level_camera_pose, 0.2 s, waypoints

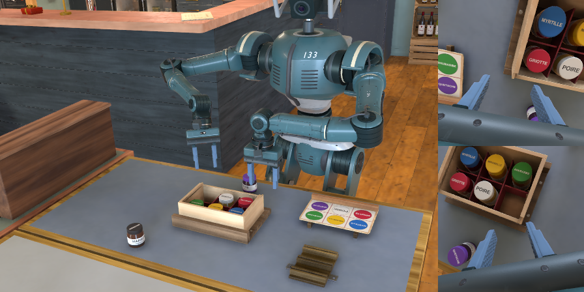R -82 707 1472, 5 90 -43, -99 1 -10, 50. L 102 720 1351, 0 100 -1, -89 0 46, 69. Base. Camera 840, -2 40 92, 100 5 0
R480677618505590457401501490050 L525680588500600499411500546069 B500500500

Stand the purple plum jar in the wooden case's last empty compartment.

R474676624519586452407501464050 L523681599500600500411500546069
